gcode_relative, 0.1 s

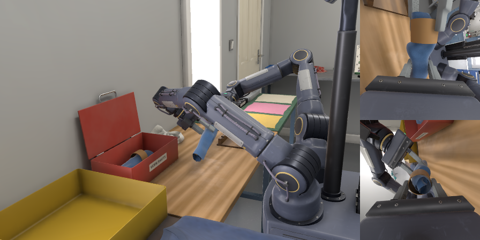R 420 -133 171, 0 93 -36, 0 -36 -93, 59. L 432 -49 140, -72 -29 -63, -70 30 65, 39. Camera -61 1112 560, 45 -85 -28, -89 -46 -4

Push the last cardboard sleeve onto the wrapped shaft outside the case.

T1 G91 G1 X0.7 Y1.4 Z-0.3 A0.0 B0.0 C0.0 S56.7
T2 G91 G1 X0.0 Y0.0 Z0.0 A0.0 B0.0 C0.0 S29.9
